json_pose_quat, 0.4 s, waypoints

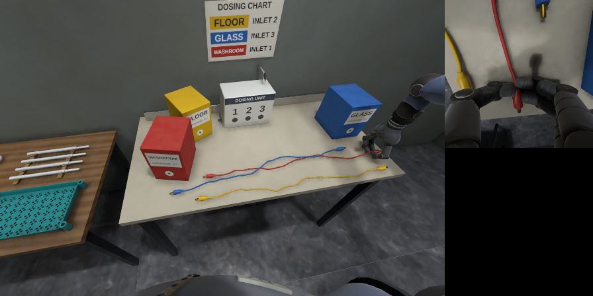R 711 -737 5, 0 -2 -100, 100 -1 0, 2, tips 0 -15 156, 15 4 158, -15 15 158. Base. Head 0 48. Camera 135 -9 688, 66 1 -75, 1 -100 -1
{"arm": {"position": [0.711, -0.737, 0.005], "rotation": [0.007, 0.709, 0.705, -0.008], "gripper": 0.002, "thumb": [0.000, -0.015, 0.156], "index": [0.015, 0.004, 0.158], "middle": [-0.015, 0.015, 0.158]}, "base": [0.000, 0.000, 0.000], "head": [0.007, 0.841]}

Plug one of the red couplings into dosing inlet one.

{"arm": {"position": [0.704, -0.705, 0.061], "rotation": [0.008, 0.686, 0.728, -0.012], "gripper": 0.000, "thumb": [0.000, -0.005, 0.152], "index": [0.015, -0.004, 0.154], "middle": [-0.015, 0.006, 0.155]}, "head": [0.008, 0.839]}
